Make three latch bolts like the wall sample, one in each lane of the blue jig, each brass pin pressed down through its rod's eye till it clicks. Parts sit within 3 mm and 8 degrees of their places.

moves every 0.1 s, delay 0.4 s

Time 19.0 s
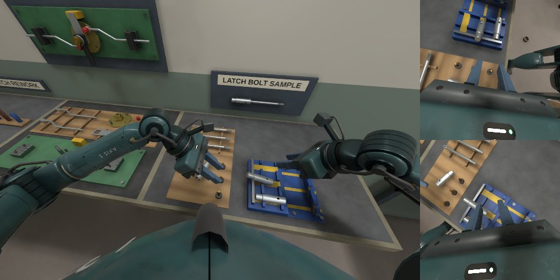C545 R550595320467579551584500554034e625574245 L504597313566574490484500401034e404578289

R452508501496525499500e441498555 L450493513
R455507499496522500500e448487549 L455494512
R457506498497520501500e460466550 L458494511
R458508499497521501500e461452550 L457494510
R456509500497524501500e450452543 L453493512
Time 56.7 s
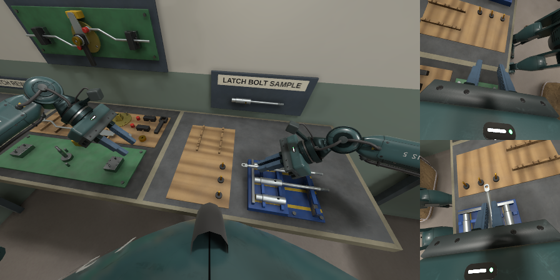C545 R540604320429569512517500599009e630546261 L441588328566574490484500401034e375561266

R532507475
R523513481
R514514488
R508511494
hold
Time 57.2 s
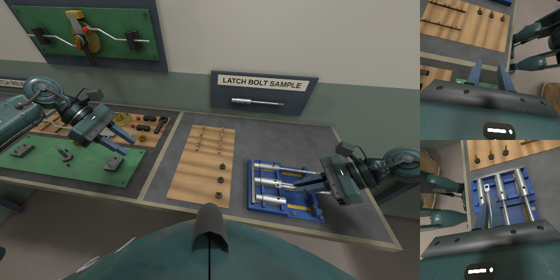C545 R561604303428569513517500599009e635538235 L441588328566574490484500401034e375561266

R501501500
hold
R500500500
R500501500
R500506500
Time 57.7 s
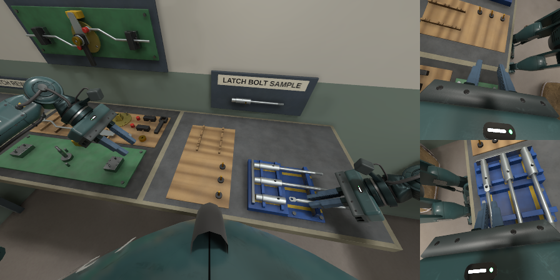C545 R569610297428569512517500599009e635536230 L441588328566574490484500401034e375561266

R499511500
R495511501
R491508502500499499500
R487504503
R484501503500500500500
R486500502
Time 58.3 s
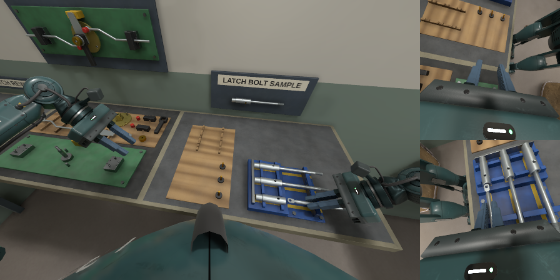C545 R568613297428569512517500599009e635536231 L441588328566574490484500401034e375561266

R489500502
R491500502
R494500501
R497499500
R497499500
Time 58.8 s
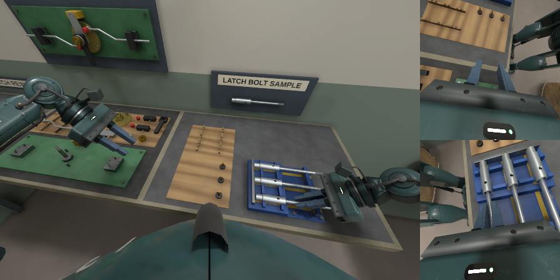C545 R561615298429569512516500599009e635539236 L441588328566574490484500401034e375561266

hold
hold
R500500500500500500500
hold
hold
hold
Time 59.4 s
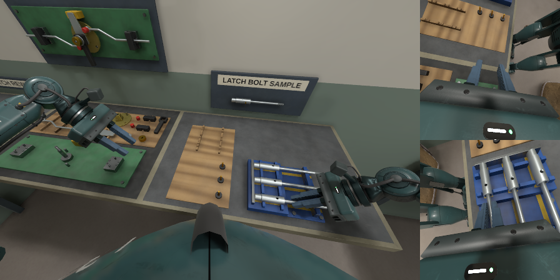C545 R560615299429570512516500599009e635540238 L441588328566574490484500401034e375561266

R499500500500500500517 L507502501500500500486
L516505502
L530509503499500499500
R500499500 L542512504
R499494500 L549513505500500499500
R500486500500500501500 L551514505
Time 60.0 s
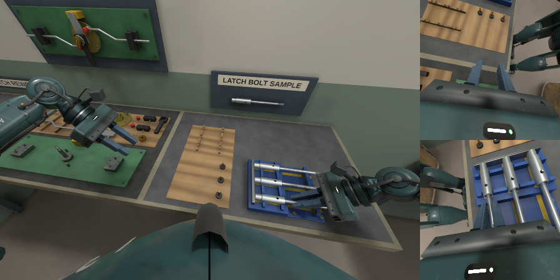C545 R560615299429569512516500599016e635540238 L443589329566574490485500401029e375561267

R505474501 L551514505500500499500
R512466501 L551514505500500498500
R525468502 L551514506
R537474503 L552515505500500498500
R543479503 L551515505
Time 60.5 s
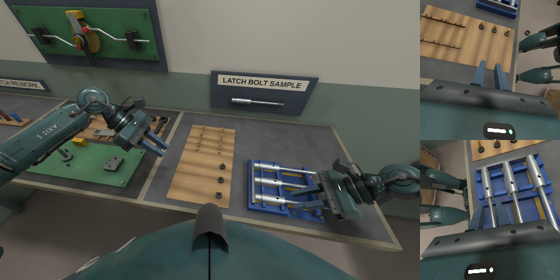C545 R560611298429569512516500599026e635539236 L467596331567573489484500401020e385569277

R544482503 L549515505
R545483503 L543513505501499499500
R543484503 L535512504
R536486503 L523509502
R529489503e500503497 L514505502500500500500
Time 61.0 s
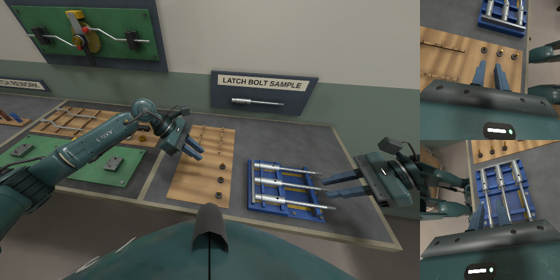C545 R577596300429569512516500599026e634533226 L495604334569571488484499401020e402577289

R520492502 L506502501
R512496501 L502501500
R505498500
hold
hold
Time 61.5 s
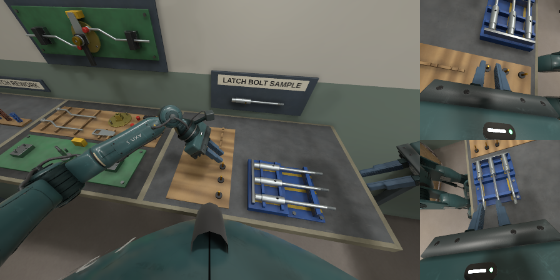C545 R597588301428569512516500599026e633532222 L510608336570571489484500401020e414580294

hold
L503505500
L507511499
L508514498
L505514499
L502511500
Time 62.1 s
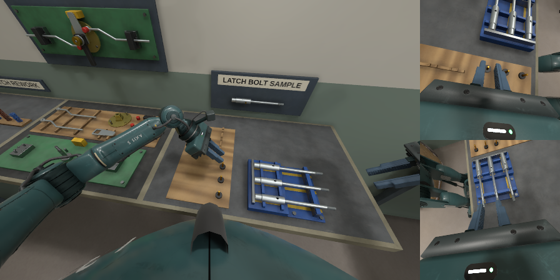C545 R599587302428569512516500599026e633533222 L510609336570571489484500401020e415581294

L500506500
L500502500
hold
L500500500500500500480
hold
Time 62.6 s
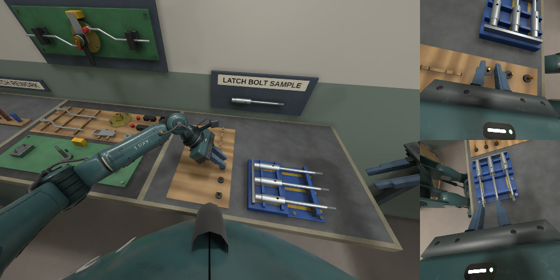C545 R599587302428569512516500599026e633533222 L512615335570571489484500401020e417583293

hold
hold
hold
hold
L500499500
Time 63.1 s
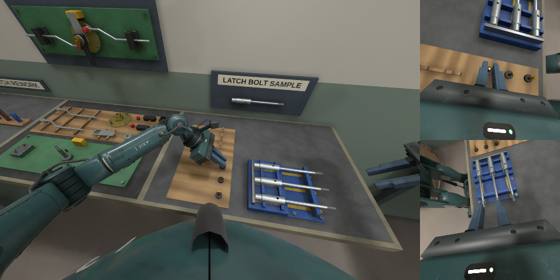C545 R599587302428569512516500599026e633533222 L512616335570571489484500401006e417583293

L500493500
L501485500
L505473499
L511466498
L526472497
L541484496
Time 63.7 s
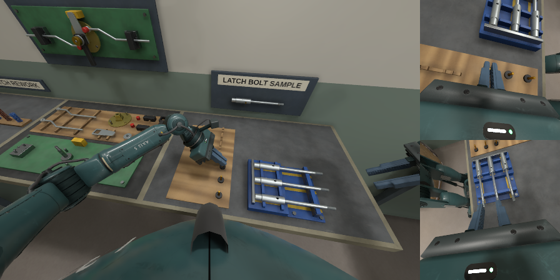C545 R599587302428569512516500599026e633533222 L512614335570571489484500401004e417583293

L548494494
L550498494
L549499494
L548500494
L542502496
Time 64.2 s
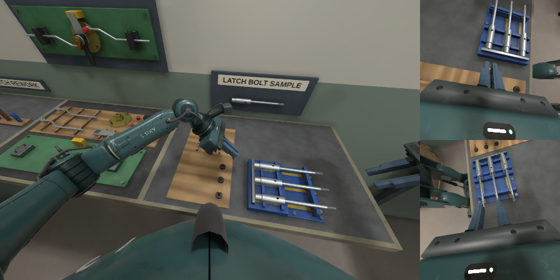C545 R599587302428569512516500599026e633533222 L523601334570571489484500401005e424578299

L533504497
L519507498
L510508498
hold
L501501500
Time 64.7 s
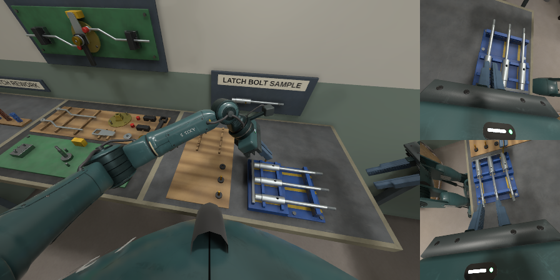C545 R599587302428569512516500599026e633533222 L549601331570571488484500401005e445576303

hold
hold
L499503500
L499505501
L500506501
L500506500
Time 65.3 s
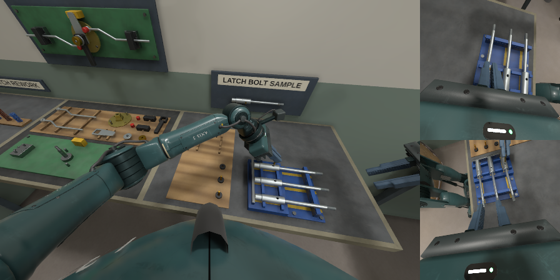C545 R599587302428569512516500599026e633533222 L555604330570571489484500401005e451576303

L500506500
L500505500
hold
hold
hold
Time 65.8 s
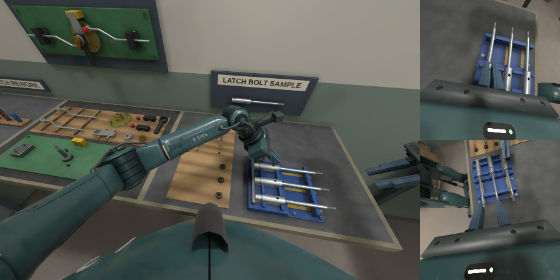C545 R599587302428569512516500599026e633533222 L555606330570571489484500401005e450577302

L500504500
L500509500
L500511500
L500510500
L499510500
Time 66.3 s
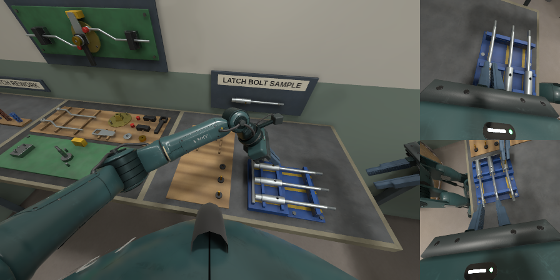C545 R599587302428569512516500599026e633533222 L555607330570571489484500401004e451577302

L498512500
R500501501 L498512501
hold
L499507501
L499505500
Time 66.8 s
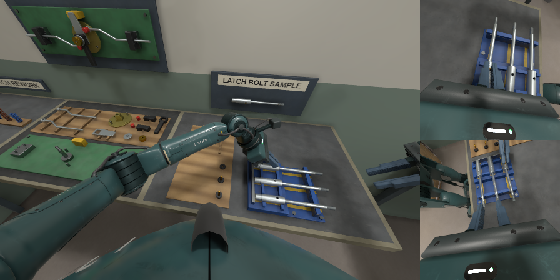C545 R599587302428569512516500599026e633533222 L555611330571570489484501401005e451579301

L499503500
L499502500
L499501500
hold
hold
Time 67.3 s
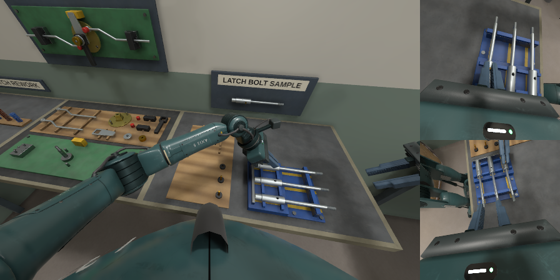C545 R599587302428569512516500599026e633533222 L555611330571570489484500401004e451579301

hold
L500501500500500500515
hold
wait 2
L500496500
L499490500
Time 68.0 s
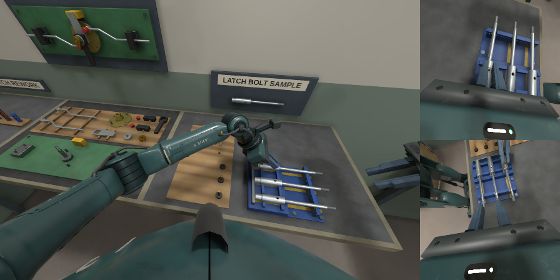C545 R599587302428569512516500599026e633533222 L555611330570570489484500401014e451579301

L491485499
L478481496500500501500
L465485494e467502499
L456494493
L452501492
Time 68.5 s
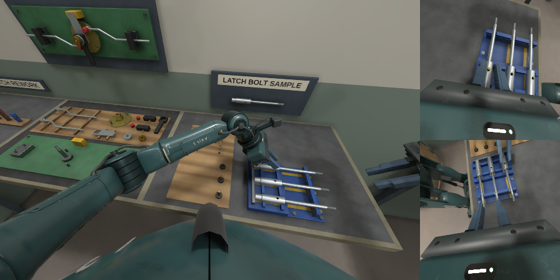C545 R598587302428569512516500599026e633533222 L553608330570571489484500401020e449578302

L452503491500500501500
L452504491
L452505492
L457507492
L465508494
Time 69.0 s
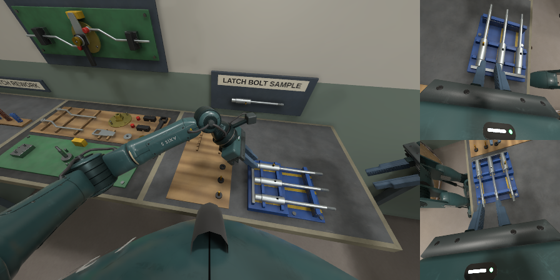C545 R599588302428569512516500599026e633533222 L531605326569571490485500401020e427580299

L474508495
L484506497
L492503499
L497501500
hold
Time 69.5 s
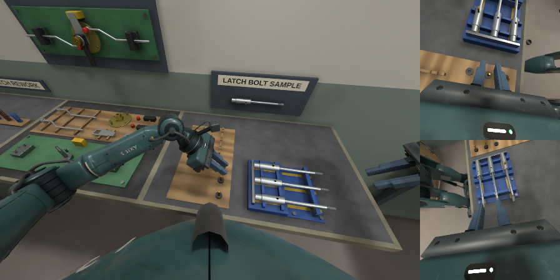C545 R599587302428569512516500599026e633533222 L509608322569572490485500401020e408581290

hold
L504505499
L508511498
L508515498
L505516499
L502511500
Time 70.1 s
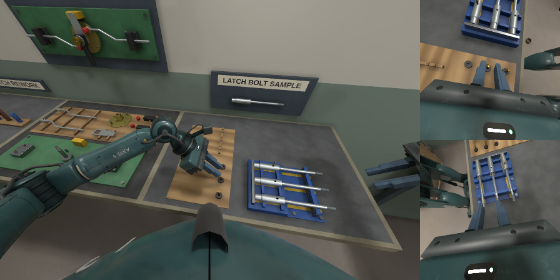C545 R599588302428569512516500599026e633533222 L507609322569572490485500401020e406581289

L501505500
hold
hold
L500500500500500500480
hold
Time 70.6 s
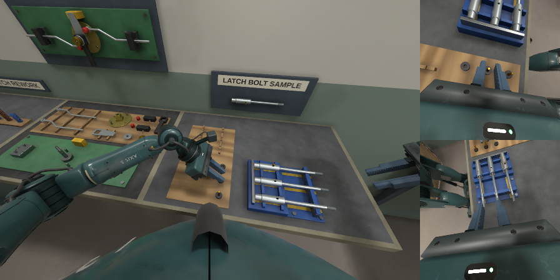C545 R599587302428569512516500599026e633533222 L510616321569572489484500401020e409584288

hold
hold
hold
hold
L500499500
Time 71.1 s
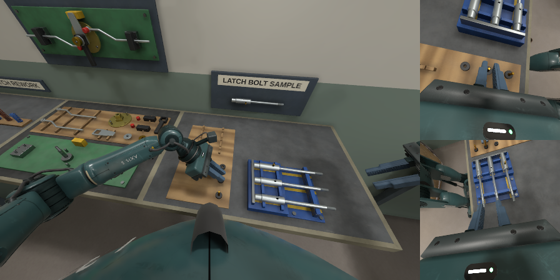C545 R599588302428569512516500599026e633533222 L510616321569572489484500401006e409584288

L500493500
L501485500
L505473499
L512465498
L526472497
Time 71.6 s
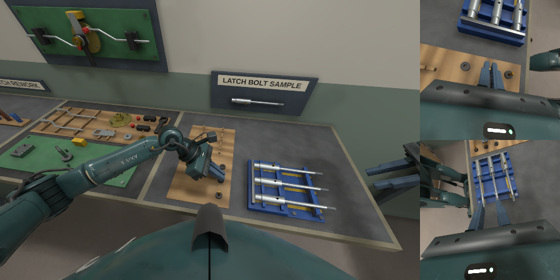C545 R599588302428569512516500599026e633533222 L510615321569572489485500401004e409584288

L540485495
L548494493
L550498493
L549500493500500500500
L548500494
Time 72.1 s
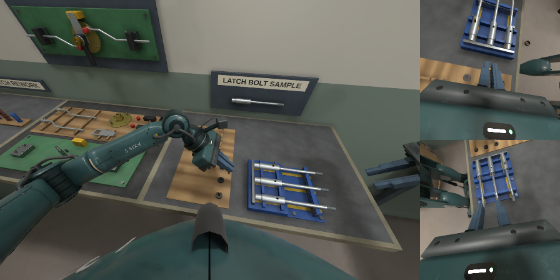C545 R599587302428569512516500599026e633533222 L521601320569572489484500401004e417580296

L540502495
L532504495
L520506498
L510507499
L503505500
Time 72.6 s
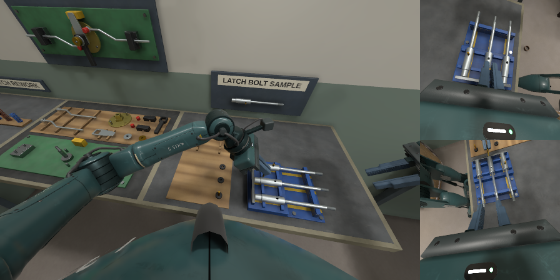C545 R598588302428569512516500599026e633533222 L545601317568572488484499401004e436579301

L501502500
hold
hold
L500502500
L500504500
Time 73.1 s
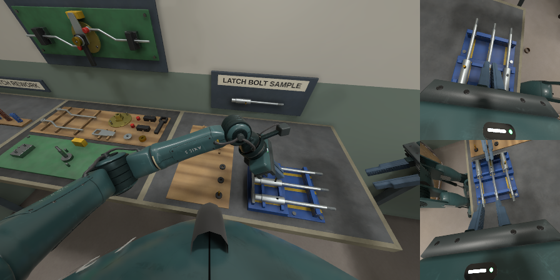C545 R599588302428569512516500599026e633533222 L553604316569572489484500401005e445580301

L499506500
L499506500
L500505500
L500504500
hold
